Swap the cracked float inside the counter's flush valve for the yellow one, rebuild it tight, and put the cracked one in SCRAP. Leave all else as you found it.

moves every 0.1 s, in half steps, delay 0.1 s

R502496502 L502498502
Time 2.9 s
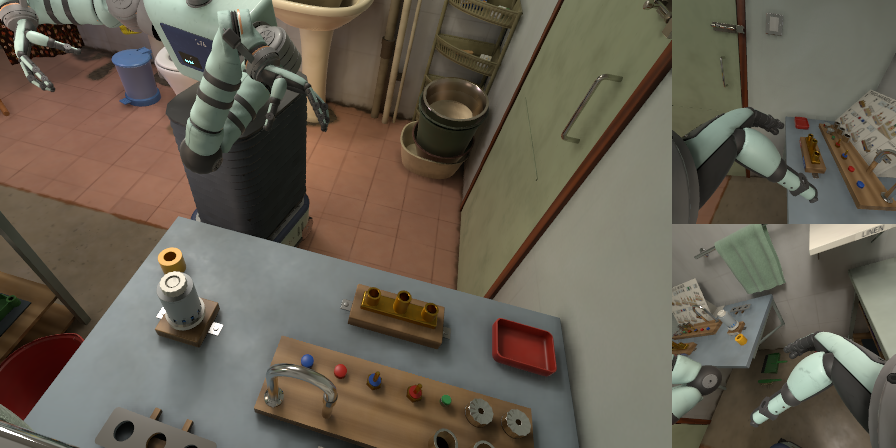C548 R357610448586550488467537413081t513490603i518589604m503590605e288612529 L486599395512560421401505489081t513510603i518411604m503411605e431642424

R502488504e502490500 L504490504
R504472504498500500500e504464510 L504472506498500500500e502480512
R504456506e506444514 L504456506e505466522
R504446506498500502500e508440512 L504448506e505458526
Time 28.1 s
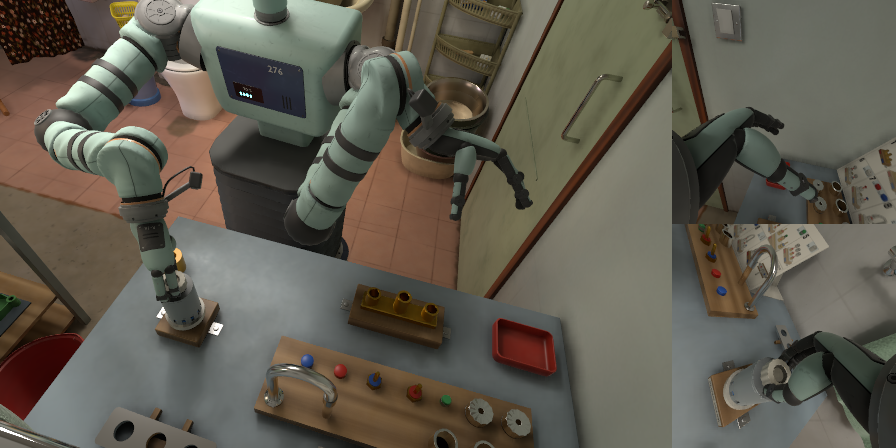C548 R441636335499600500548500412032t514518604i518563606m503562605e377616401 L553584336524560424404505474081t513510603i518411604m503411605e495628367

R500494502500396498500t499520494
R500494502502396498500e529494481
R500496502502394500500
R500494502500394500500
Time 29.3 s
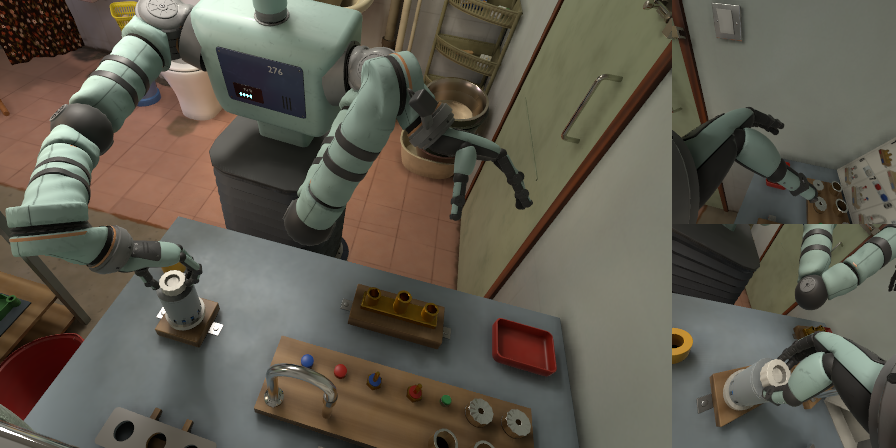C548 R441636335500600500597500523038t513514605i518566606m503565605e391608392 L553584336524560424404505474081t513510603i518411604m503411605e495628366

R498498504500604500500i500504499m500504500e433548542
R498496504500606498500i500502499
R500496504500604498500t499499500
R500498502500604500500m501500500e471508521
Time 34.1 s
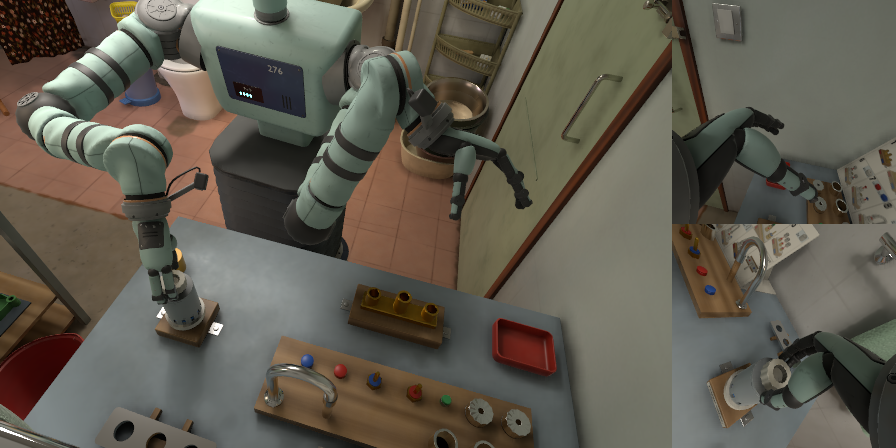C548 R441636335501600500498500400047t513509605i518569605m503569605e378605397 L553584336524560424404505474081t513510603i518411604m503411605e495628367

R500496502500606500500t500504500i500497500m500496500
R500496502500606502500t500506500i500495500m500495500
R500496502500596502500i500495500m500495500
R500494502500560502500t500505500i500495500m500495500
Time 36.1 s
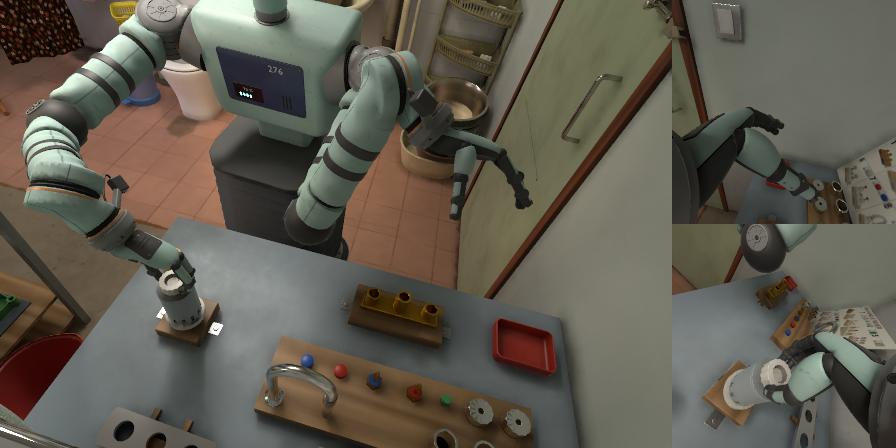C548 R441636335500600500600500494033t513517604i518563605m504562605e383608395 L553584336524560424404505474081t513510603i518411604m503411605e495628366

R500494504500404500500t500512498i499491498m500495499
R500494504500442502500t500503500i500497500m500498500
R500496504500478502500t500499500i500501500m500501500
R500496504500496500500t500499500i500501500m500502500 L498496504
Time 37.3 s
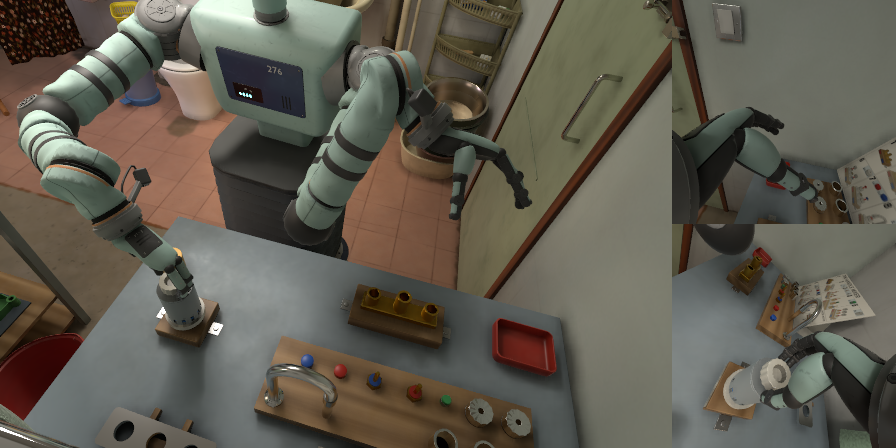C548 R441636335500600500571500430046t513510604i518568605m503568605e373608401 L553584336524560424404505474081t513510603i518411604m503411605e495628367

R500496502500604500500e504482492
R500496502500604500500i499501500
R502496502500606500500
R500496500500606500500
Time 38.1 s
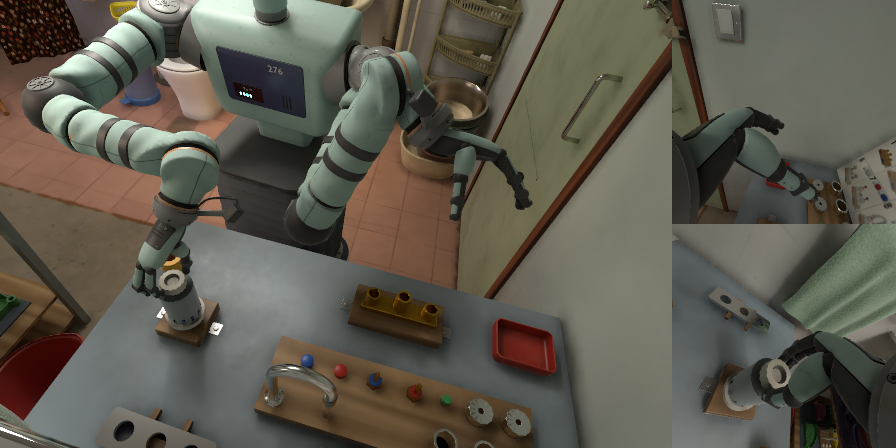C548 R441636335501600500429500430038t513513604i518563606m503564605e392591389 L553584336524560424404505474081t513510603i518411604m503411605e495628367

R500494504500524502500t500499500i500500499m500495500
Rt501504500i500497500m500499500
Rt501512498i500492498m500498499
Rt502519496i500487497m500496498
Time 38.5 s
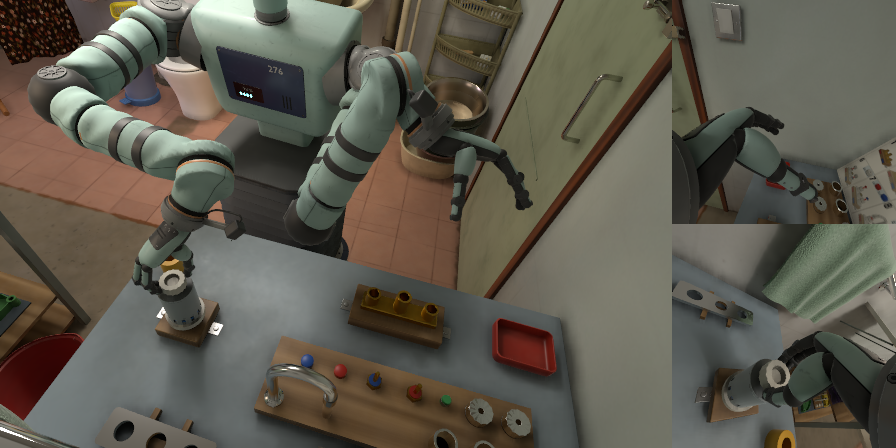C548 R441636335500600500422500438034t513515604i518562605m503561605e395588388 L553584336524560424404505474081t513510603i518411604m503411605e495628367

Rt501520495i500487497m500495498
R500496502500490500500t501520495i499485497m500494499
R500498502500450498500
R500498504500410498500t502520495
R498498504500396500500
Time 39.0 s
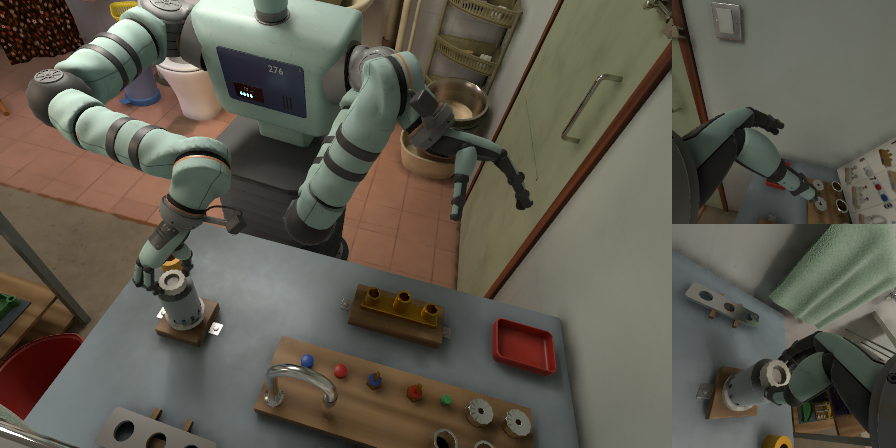C548 R441636335500600500440500420032t512517604i517562605m503561605e387596391 L553584336524560424404505474081t513510603i518411604m503411605e495628367

R500498504500392500500
R500498504500392500500
R500498504500392500500
R500498504500392498500
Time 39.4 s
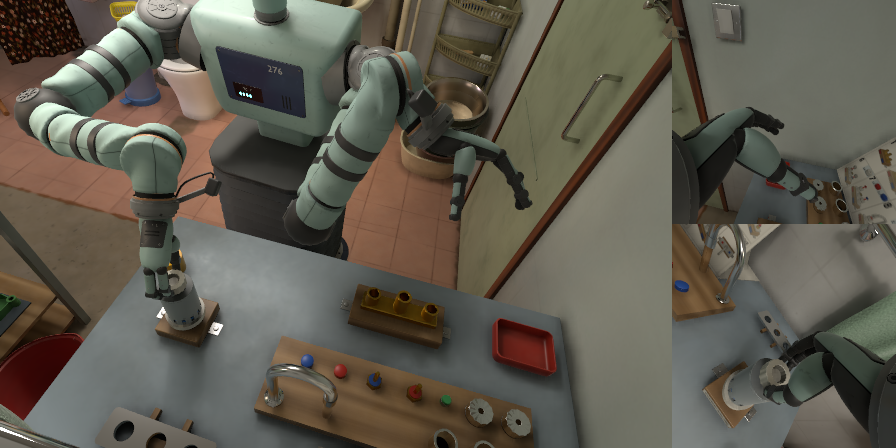C548 R441635335499600500518501402032t513517604i517562605m503561605e374606399 L553584336524560424404505474081t513510603i518411604m503411605e495628367

R500498504500392498500
R500498504500392498500
R500498504500392498500e535512483
R500498504500392500500
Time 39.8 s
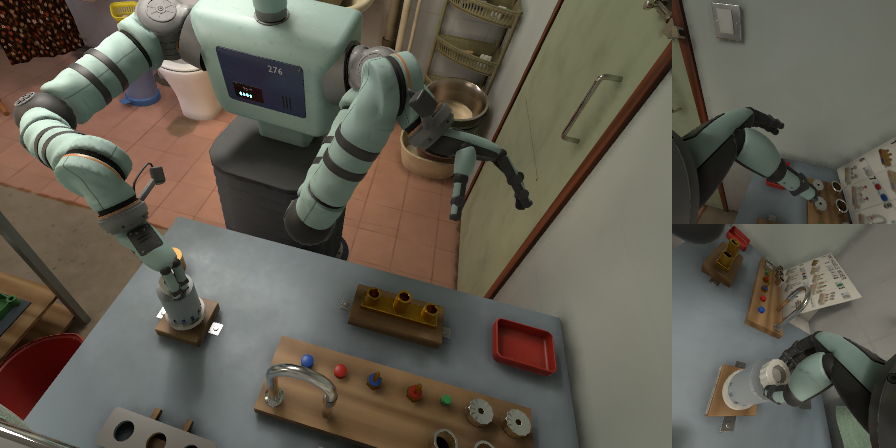C548 R441635335499600500585500447032t513517604i517563606m503561605e376609399 L553584336524560424404505474081t513510603i518411604m503411605e495628367

R500498504500392500500
R500496502500392500500
R500496502500404500500
R500492504500444500500
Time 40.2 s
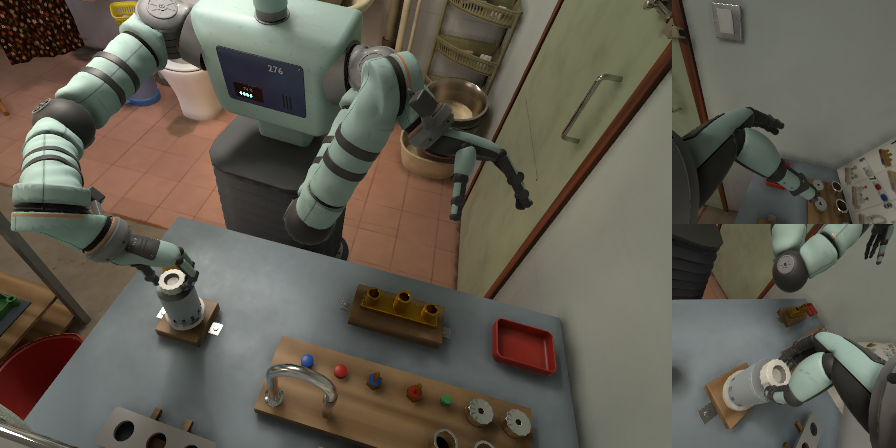C548 R441635335501600500597500526032t512517604i517562606m503561605e392603391 L553584336524560424404505474081t513510603i518411604m503411605e495628367

R500488504500482502500
R498490504
R498494504
hold
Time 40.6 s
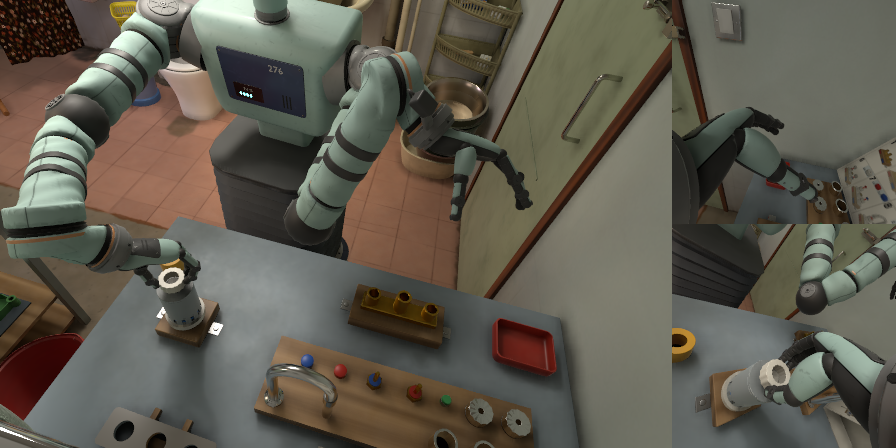C548 R441634335500600500591500541032t512517604i517562606m503561605e395600390 L553584336524560424404505474081t513510603i518411604m503411605e495628367

hold
R500476508500502500500t501518496m501494498 L484506503500508500500
R499458518500506500500t501516496i500485496 L466516503500518500500
R500472550500514500500t501516497i500486497 L448522494500526502500e481530531
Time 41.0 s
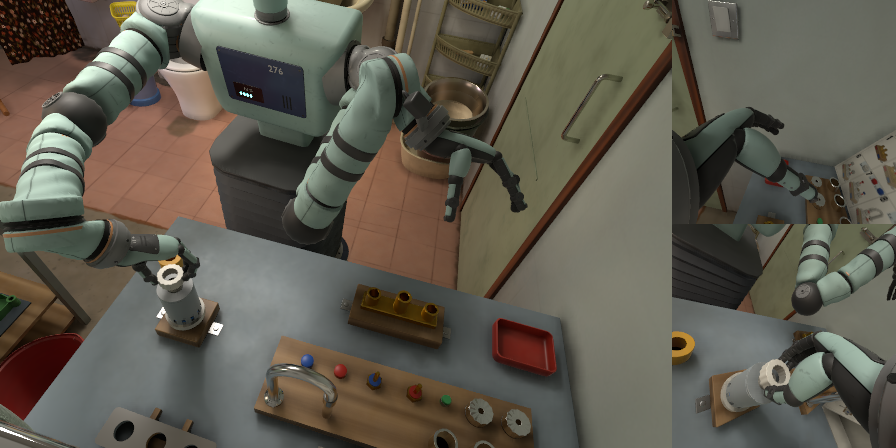C548 R441630336500600500592500539032t512517604i518562605m503561605e392599390 L550586336519560422402505480081t513510603i518411604m503411605e492630370

R503496584500522498500t502516497m500495499 L437528484500532502500t500499500e493540534
R505510602500526498500t502516497i499488497m500496499 L429534470500534500500i500501500m500501500e503546536
R506516606502528498500 L425536455502536502500m500502500e511546534
R508518606502530498500t502516497 L421536459502538502500m500501500e517542533
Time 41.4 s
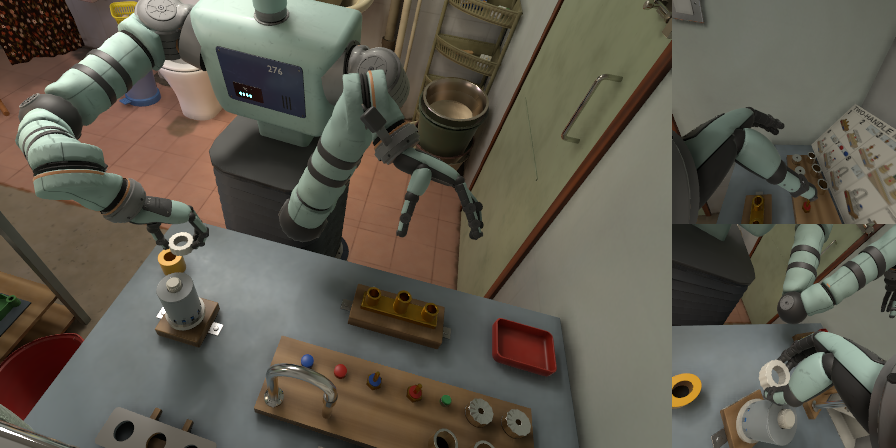C548 R442631357500600499598500521032t512516604i518561605m503560605e374609401 L533594329499561421400505505081t513509603i518412604m503411605e493639377

R508522602502528498500 L419536469500540502500m500501500e519542535
R507542592502524498500 L415536479500540502500e523542533
R505562574504520500500 L410536487500538502500t500499501i500501501m500501500e529538531
R502582544504512500500e494568548 L410536493500538502500e533536529
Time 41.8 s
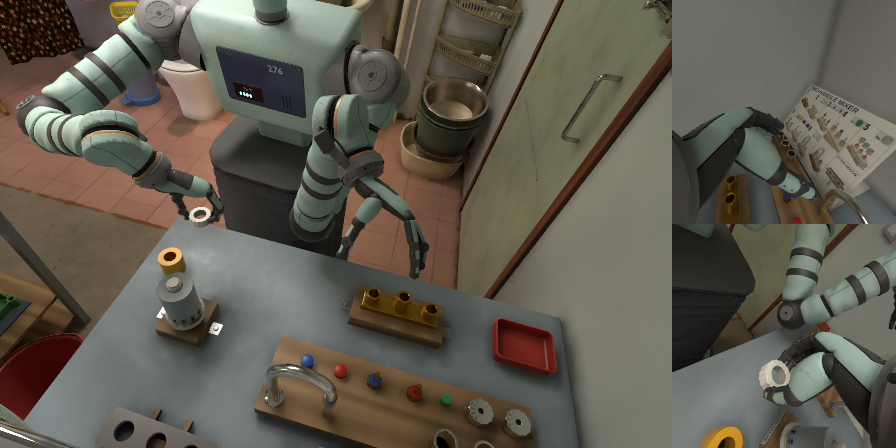C548 R443641376500600500600500501033t512515604i518561605m503560605e364619413 L513602323476561424406504533081t513509603i518412604m503412605e498648384

R501594518e510574544 L410538497502538504500m500501500e539532525
R504596506 L412538505502540504500e543530522
R502588502 L413538513502540502500t500499500i500501500m500501500e537528523
R502564502 L415538519502538502500e527526529
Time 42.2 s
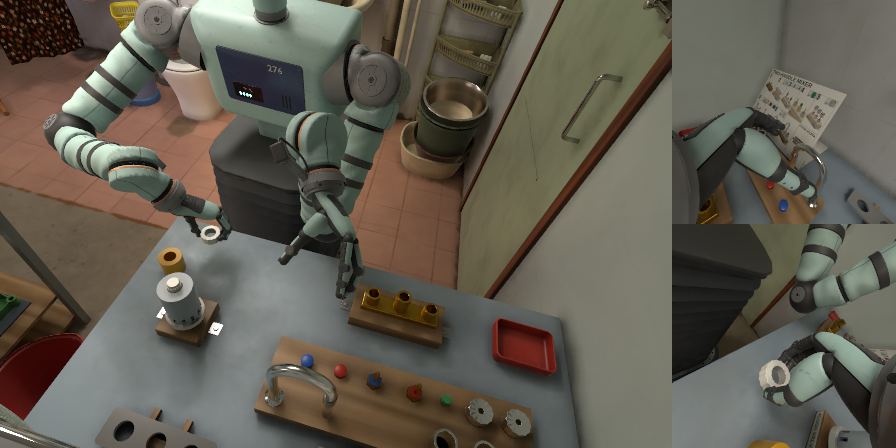C548 R444662378501600501600499500033t512515604i518561605m503560605e366634422 L493611324455561435419502559081t513508604i518414605m503413605e506655390

R500540502498502500500t502512498i499492498m500498499 L417534523500538502500i500501500m500501500e535522523
R500520502t501504500i500497500m500499500 L423534527500538502500e560518506
Rt500499500i500501500m500501500 L429538534502540502500t500499500m500501500e582510493
Rt500499500i500501500m500501500 L438538544502540502500m500501500e582508497
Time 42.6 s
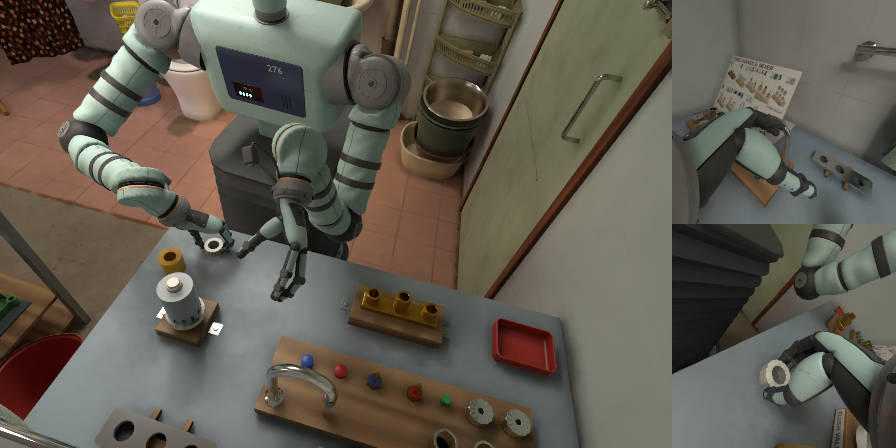C548 R443668379501600500600499499035t512514605i518562605m503561605e368638424 L474620331438561451439502579080t513507604i518415605m503414605e518659392

Rt500498500i500502500m500502500 L448538554502538502500i500501500m500501500e566510510
Rt500498500i500502500m500503500 L448542550502536502500
R500498502t500495500i500505500m500506500 L447542538500532502500
Rt501493500i500508500m500509500 L453536518500520502500
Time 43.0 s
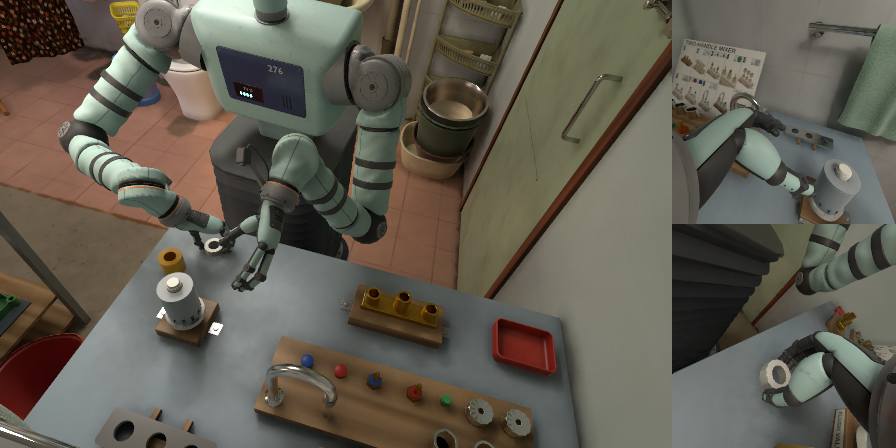C548 R444668378501600500600499499041t512512605i518565605m503564605e368638424 L462630341427560469461501592078t513506604i518416605m503415605e530661395

Rt501495500 L466526503
L482512497500504500500
L496502500
hold
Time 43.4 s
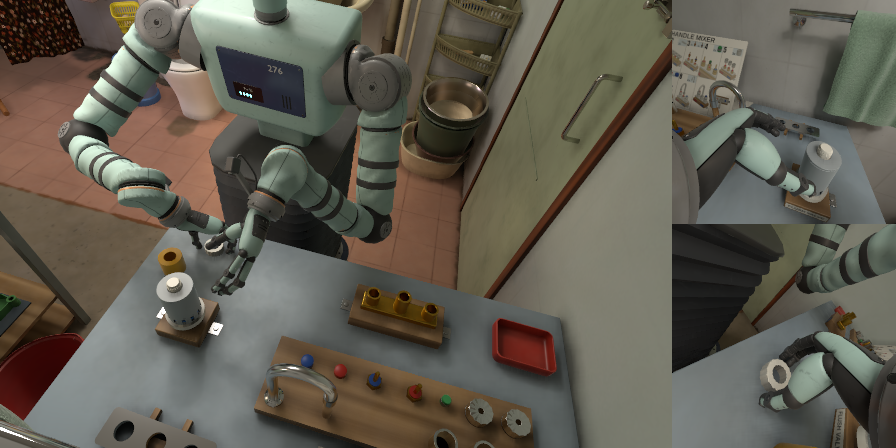C548 R443669378501600500600499499052t512507605i518572605m503571605e368638424 L457634341425560472465500594078t513506604i518416605m503415605e531660395

hold
hold
hold
L500494502
hold
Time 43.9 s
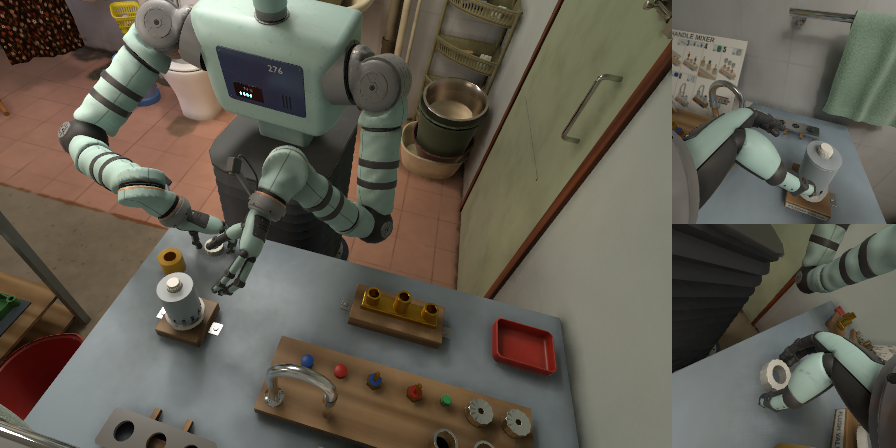C548 R444668378501600500600499499052t512507605i518572605m503571605e368638424 L457633341425560472465500594078t513506604i518416605m503415605e531660395

hold
L502496502
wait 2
R500474502i500501500m500501500 L488508498t500499500i500501500m500501500e502496492
R500452502500502500500t500498500i500502500m500502500 L474520491t500498500i500502500m500502500e500496488
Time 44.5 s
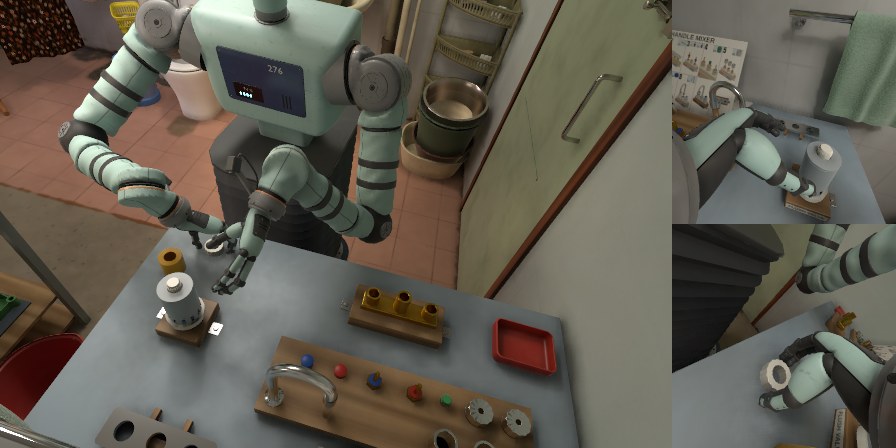C548 R444666378501600500600499499052t512507605i518572605m503572605e367637424 L456634341425560472465500594078t513506604i518416605m503415605e531660395

R494446500502512494500 L462528487m500502500e494496490
R486448500506522488500m500502500 L455534484t500498500m500502500e488494490
R482462499507528484500 L454532486e486494488
R482476499507530484500t500499500i500501500 L460530487t500495500i500503500m500503500e486496488
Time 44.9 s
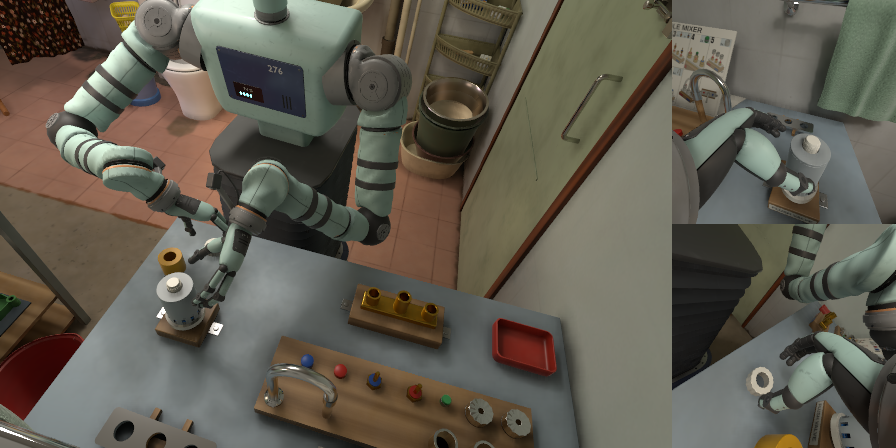C548 R441656378509600503598492484056t512505605i518573605m503574605e363633426 L447642337426561472465501594073t513503604i518418605m503417605e528659393

R482484501507530484500 L470522489t500490500i500509500m500508500e488496492
R482488499507532484500i500501500 L480514493t500487500i500512500m500512500e492496494
R484490499507532484500 L490508498t499493500i500511500m500512500e496496496
R484494501509530484500t500499500i500501500m500501500 Lt499494500i500505500m500505500e498498496
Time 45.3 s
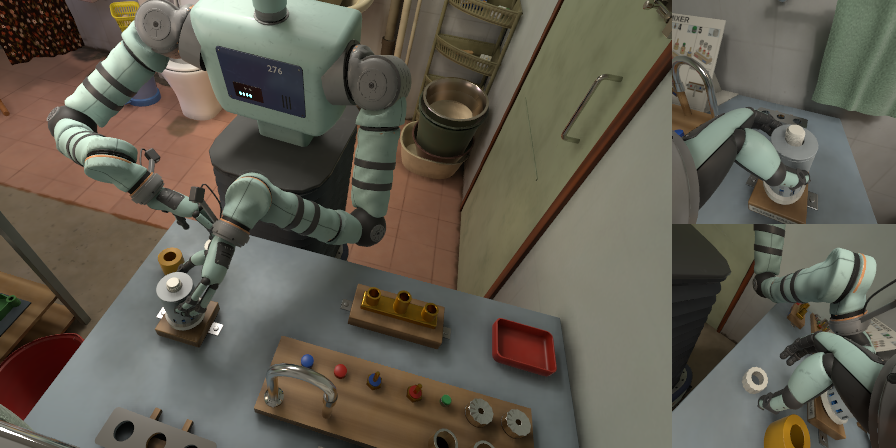C548 R437654378522597505590482460057t512505605i518574605m503574605e359636434 L442646335425560472465501594054t513494604i518428605m504427605e526659391

R482496501509530484500 L500498502t500496500i500502500m500499500
R480496499507532484500 Lt500489500i500505500m500501500
R482496501507532484500 Lt500484499i500509500m500504500
R484498501507530484500t500499500i500501500m500501500 L500494502t500483499i500511500m500506500
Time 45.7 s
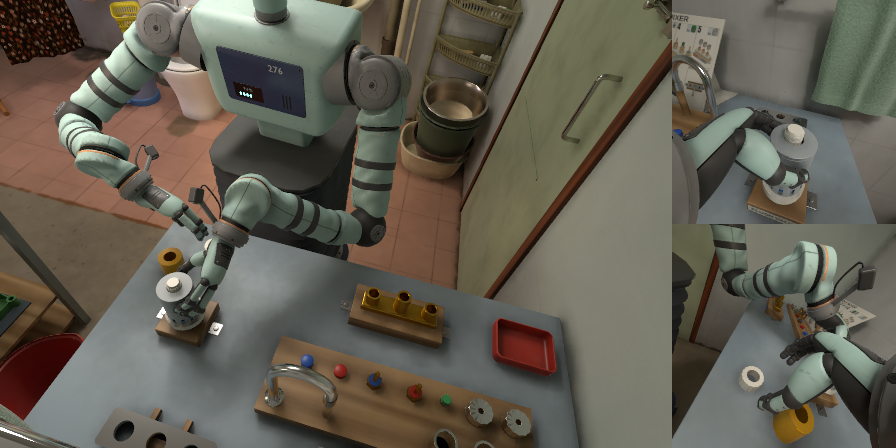C548 R434653378535594504575474439058t512504605i518575605m503575605e357639444 L442646335425560472465500594053t513492604i518427605m503427605e526659391

R484498501507530484500 L500478502m500507499
R484498501507530484500 L500458502t501484498i499512499
R484498501507532484500 L500442502e470490485
R484498501507532484500t500499500 L500436502m500506499e471482473
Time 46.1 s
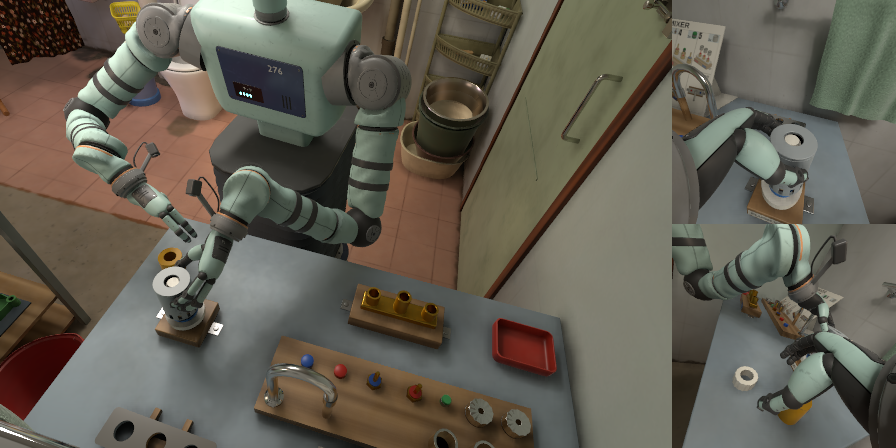C548 R430653377547588499554470421060t512503605i518576605m503576605e357642454 L441639336425561472465500594052t512492604i518428605m503427605e522658390

R484498501507530484500 L502434502e473478467
R484498501506530486500i500501500m500501500 L502434500e477472461
R484498501506532486500 L502434500e477468459
R484498501507532484500t500499500 L506436498500498500500e479466459
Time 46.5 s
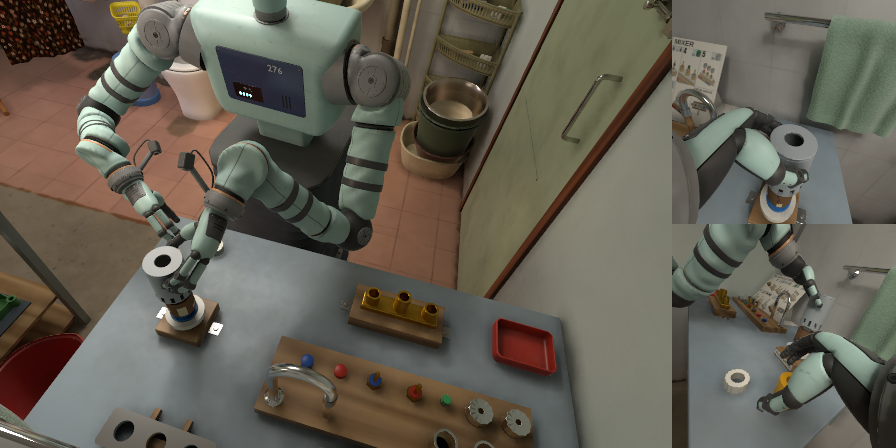C548 R426653377556583491530470410061t512503605i518576605m503576605e359646463 L441624335425560472465500594052t512492604i517428605m503428605e516652382

R486498502507530484500 L525446485500492500500e487474470
R486500502507530484500 L547462472500486500500e499486482
R486498502507532484500 L565486458500482498500e522498491
R486498502507532484500i500501500m500501500 L576508449500480498500e542502495
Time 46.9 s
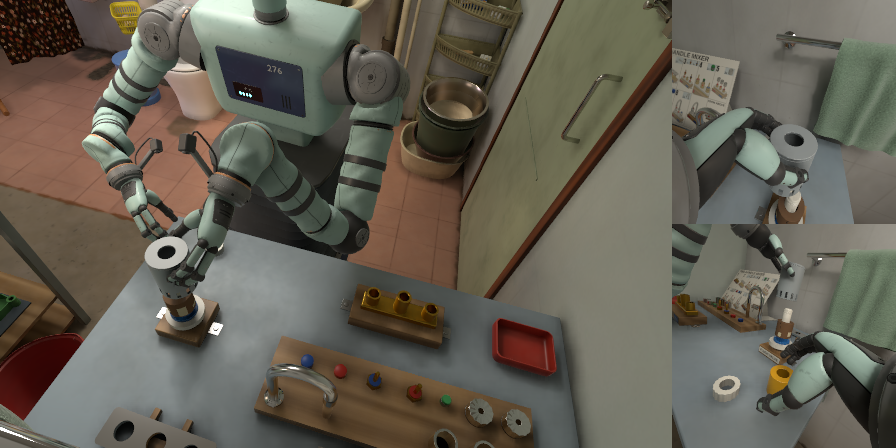C548 R422653377563576481504473404062t512502605i518576605m503576605e365651471 L450617329429561466457500590052t512492604i517428605m503428605e517649377

R486498502509530484500t500499500 L580522447500478498500e556504500
R486498502508530486500 L574534451500478498500e560506506
R486498502506532486500 L555558462500482500500t503483498i500510499e565510516
R486498504507532484500 L535580477500488500500e567514524
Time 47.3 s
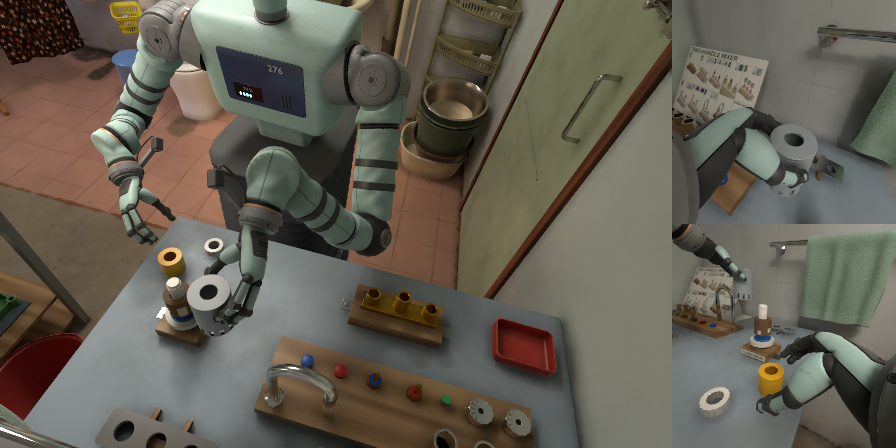C548 R419653376565569470477480405063t512501605i518577606m503577605e374656477 L466626318435562456444500583052t513492604i517428605m503428605e530650379

R486498504507532484500 L518592491e559514530
R486498502507530484500t500499500i500501500m500501501 L506594498e547514532
R486498502507530484500 L500590502e537510527
R486500502506532486500m500501500 L500582502t500484499e529508523
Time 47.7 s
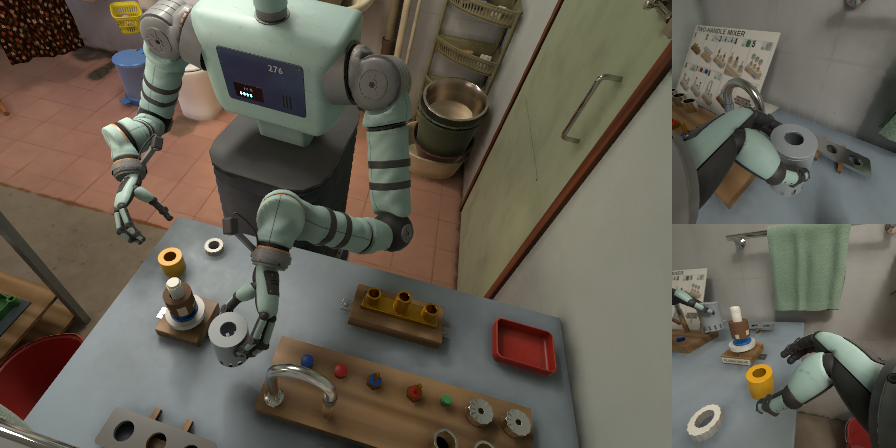C548 R415653376565563458453489412065t512501605i518578606m503578606e385661481 L468647316436562454442500581052t514492604i518428605m503428605e541654386

R490500500506530486500 L502562502e519506517
R494502498506528486500 L502540502t500488499i500508500m500504500e510504510
R500506494504520490500 L500520502t500496500i500503500m500501500e504502504
R506508492502512494500 Lt501500500i500499500m500499500
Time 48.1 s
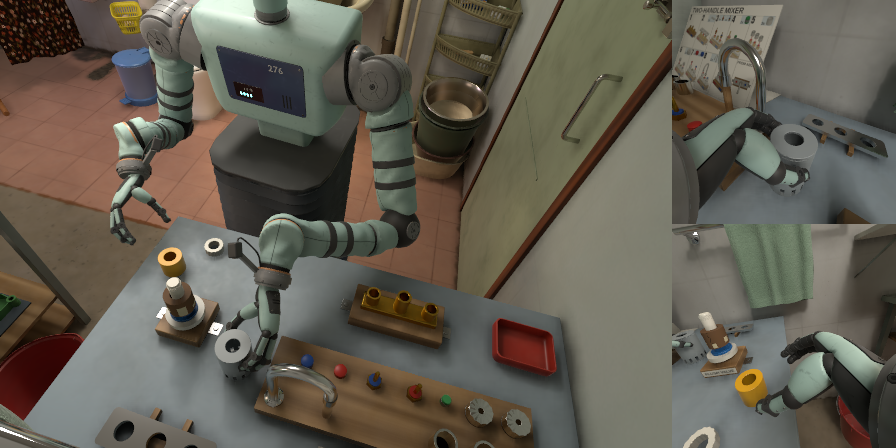C548 R414654375562559447436499423066t512500605i518578606m503579605e398665481 L468657316436562454442501581053t514493605i518428605m503427605e544655389

R506506494502506498500 Lt500501500i500498500m500499500
L500498502t500501500i500498500m500498500
Lt500502500i500498500m500497500
Lt499506500i500495500m500494500
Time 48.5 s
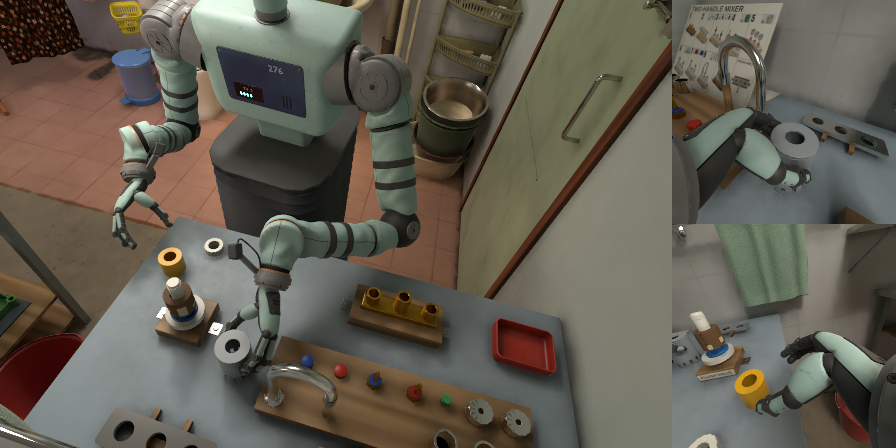C548 R414655374561559446434500425066t512500605i518578606m503579605e400666480 L468658316436562454442500581057t515495605i518425605m503425605e544655389

Lt499508500i500494500m500494500
Lt499506500
Lt499503500
R504502498 L502492502t499501500i500499500
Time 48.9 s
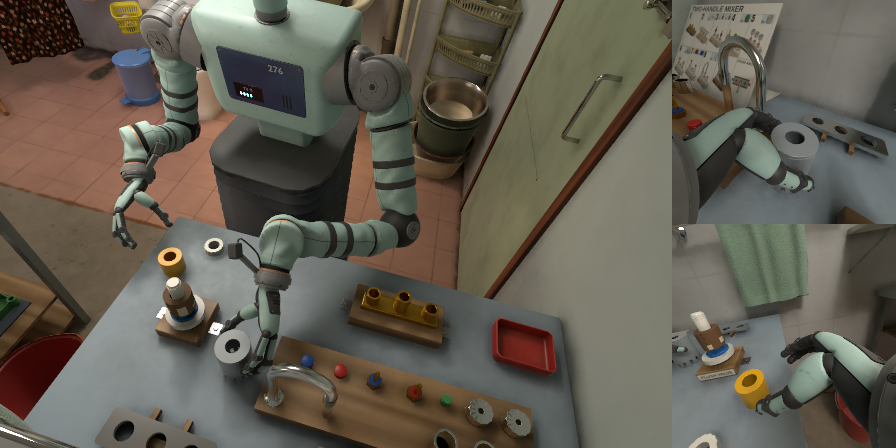C548 R414655374561559446434500425066t512500605i518578606m503579605e400666480 L468658316436562454442500581070t513502605i518420605m503419605e544655389

R516512491t501504500i500497500m500498500 L506474504
R529522481t500502500i500498500e512504488 L508452508t500501500i500499500m500499500
R539532471t500503500e503502482 L508432514500502500500t500501500
R539534469t500499500e495502478 L499426524500506500500t500499500i500501500m501500500
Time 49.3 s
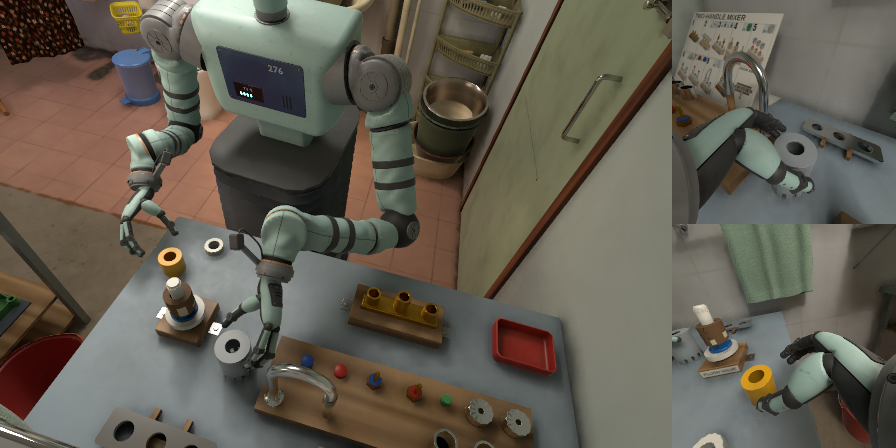C548 R420660370561559446434500425061t513503605i518576606m503577605e402666478 L469648318436562455442500582072t513503605i518419605m503419605e543654388

R531526477t500505500i500495500m500494500e495502480 L477448541500512500500m500501500
R521518485t500510500i500489500m500489500e493502484 L454474552500518502500t500497500i500503500m500503500
R510506492t500511500i500489500m500488500 L444488556498520502500t500497500i500504500m500502500
Rt500510500i500491500m500495500 L442498556498520502500t499500500i500502500e484504501
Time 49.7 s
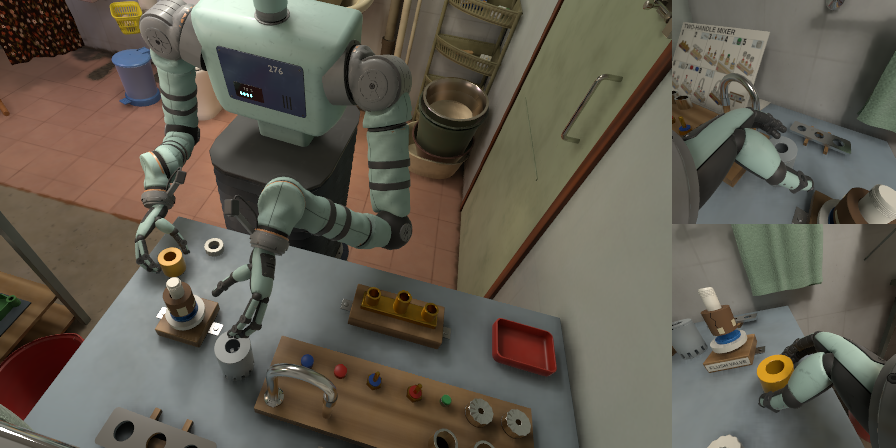C548 R425665365561559446434500425044t513510605i518567606m503567605e401667475 L461641328431561462452500588067t513500605i518422605m503421605e538656388

R500498502t500498500m500498500 L442502554500522502500t500499500i500502500m500501500e486500500
Rt500503499i500498499 L442508544500520502500t500494501i500505501m500503500e482500497
Rt501510499i499495499m501496499 L445520520500512502500t500498500i500501500e478500493
Rt501516498i499492499m501495499 L452528500t500498500i500503500m500501500e478498491
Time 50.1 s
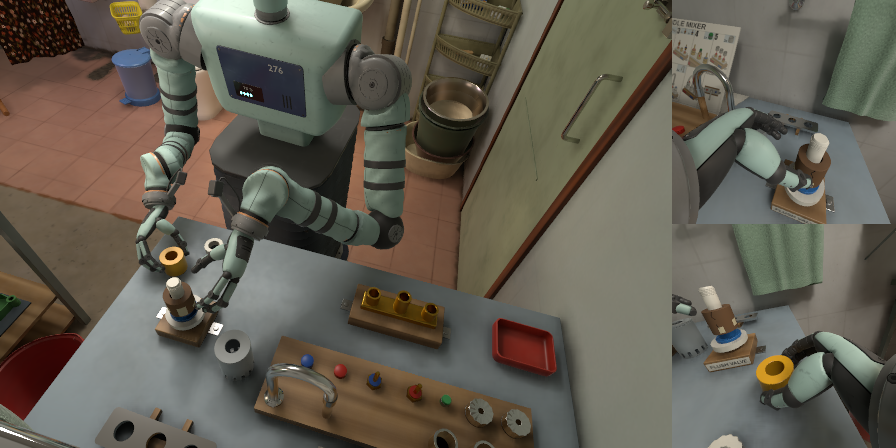C548 R425665366561559446434500425042t513511605i518565605m503566605e401667475 L448644337426560471464500593060t513497605i518425606m503423605e534656387

L464524493500502500500t500503499i500499500m500501500
Rt501516498i500490499m500493499 L476516493t500497499i500505500m500506500
Ri500489498 L488506498t500491500i500510500m500512500
Rt501516497 L498500500t500488500i500511500m500512500
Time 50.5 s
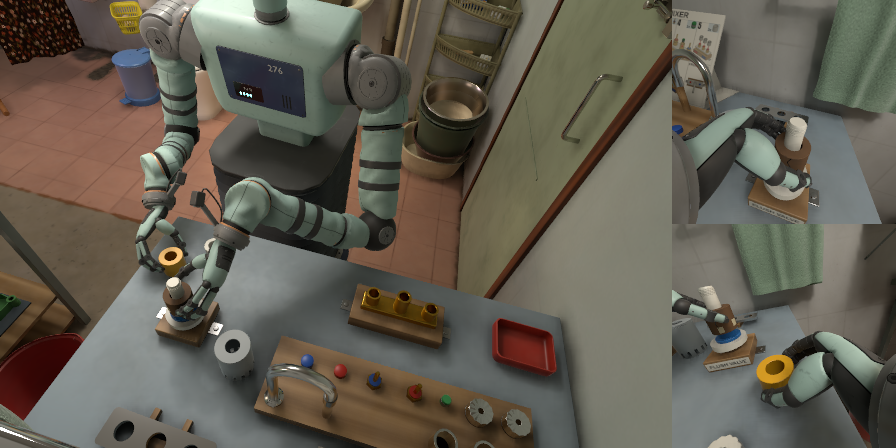C548 R425665365561559446434500425040t513512605i518564606m503565605e401667475 L441649336425561472465500594053t513495604i518430605m503429605e531655386

Lt500488500i500505500m500505500
Lt499500500i500501500m500500499
Lt500497499i499504499m500502499
Lt500491499i499508499m500504499
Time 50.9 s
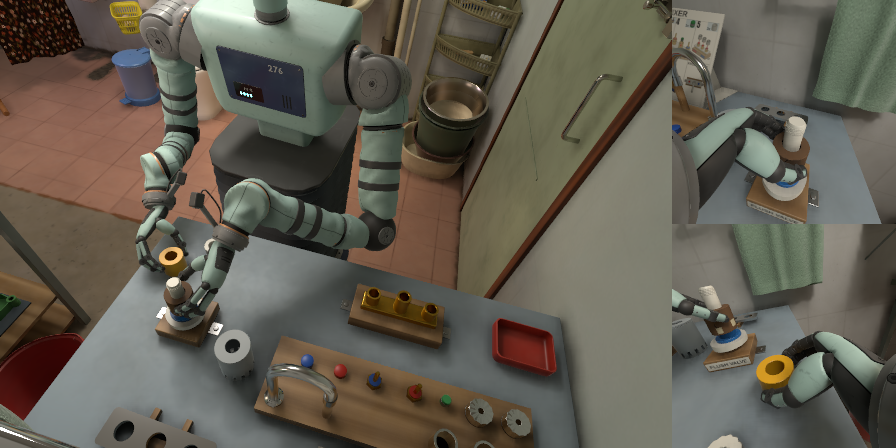C548 R425665365561559446434500425040t513512604i518564605m503565605e401667475 L441649335425560472465500594043t513488605i518433605m503433605e531655386

L500490502t501488498i499510498m500505499
L500470502t501486498i500512498m500507499
R500490502 L502450502500500498500m500508499
R500474502 L500438504e468490485
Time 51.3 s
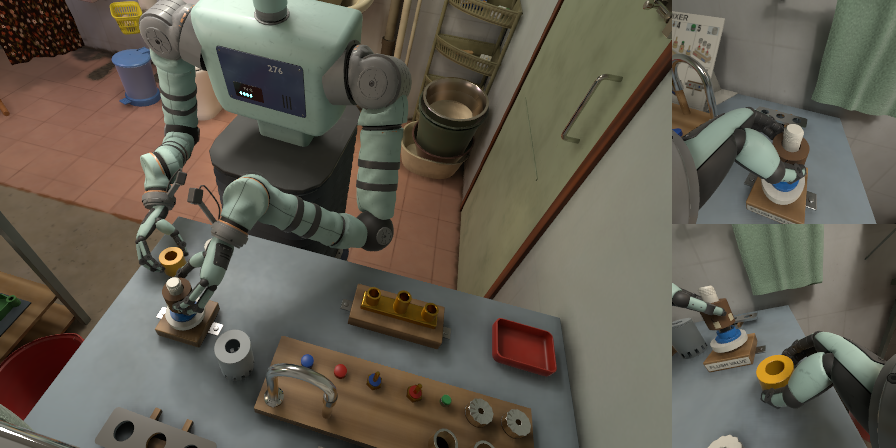C548 R425664365561559446434500425040t513512604i518564605m503565605e401667475 L441643335426561472465500594040t513487604i518435605m503435605e528655385

R502454502e493502476 L500430504500500498500t500486498e463488481
R502428500e479500457 L500430504e457488484
R502412500502500502500e482498441 L504430502500498498500e454488486
R502404502e486496427 L518430503500496498500e458486491
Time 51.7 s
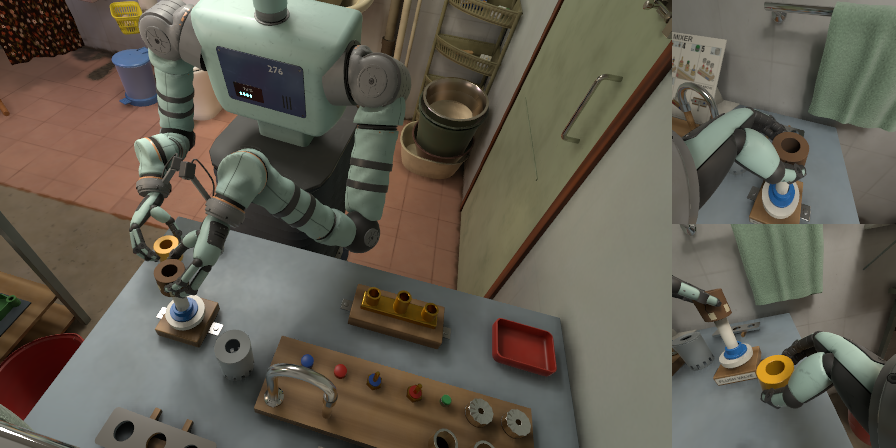C548 R425650365560559447434500425040t513512604i518564605m503565605e399667466 L442629335427562472465500593040t512487604i518435605m503435605e519652382

R502404500e481490415 L538442501500492498500e476490491
R506404490500502502500e474480397 L570470498500482498500e506506504
R515412474502504502500e482470383 L596494497500476500500e531520521
R528430453502506502500e484458381 L606506494500474500500e543524530
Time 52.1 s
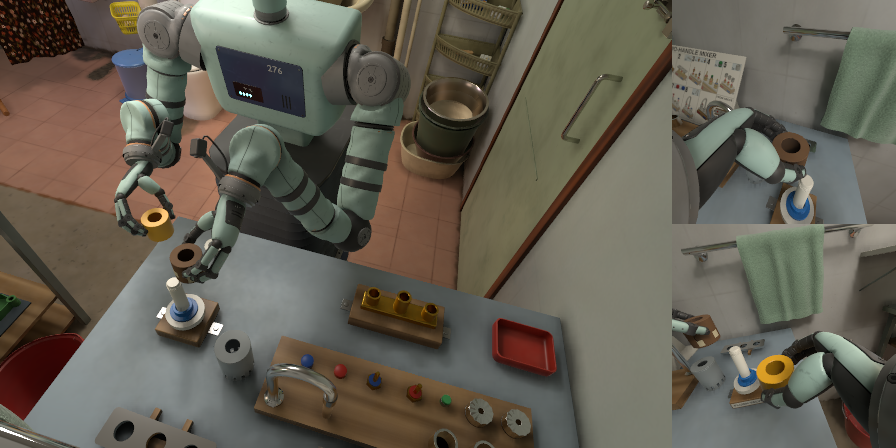C548 R426630362559560446433500426040t513512604i518564605m503565605e395662444 L456622335431563464454500589040t512488604i518436605m503435605e519654384

R536450435500508502500e484452391 L604508490500474500500e547520528
R541472425500512502500e485450407 L603508482500474500500e551514522
R541490421500514500500e499456424 L599508471500472500500e553508516
R541498425498512500500e506460438 L597508465500472498500e556502512
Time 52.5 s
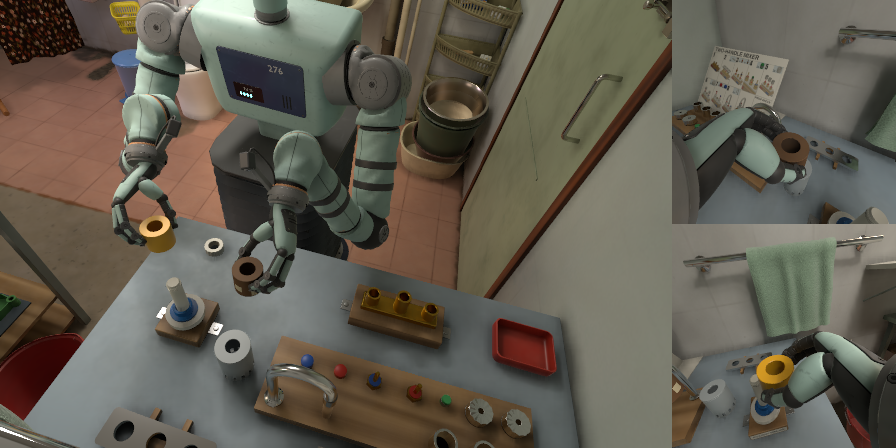C548 R435624346554561442427500432040t513512604i518564605m503565605e393652423 L479624330439563452438500578040t512488604i518436605m503435605e530657389

R536504437498510500500e498462450 L597508465500474498500e558500510
R521514461e493476474 L599508469500476500500e560498512
R509520482500502500500e494494494 L599506471500476500500e559496516
R502512496 L599504479500476500500e557496520
